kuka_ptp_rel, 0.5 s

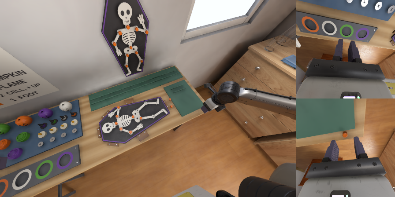R joints 95 90 -112 128 79 -76 34, 333 -433 45, 0 0 -100, 9 -100 0, 44. L joints 120 92 -112 120 93 -97 34, 358 481 179, 0 0 -100, 9 -100 0, 18. Torso joints 232. Camera 222 -21 584, 46 -16 -87, -32 -95 0

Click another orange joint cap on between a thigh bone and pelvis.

R: PTP_REL {A1 -2.22, A2 -0.94, A3 -1.26, A4 -0.97, A5 -1.97, A6 2.89, A7 0.55}
R: GRIP(23.9)
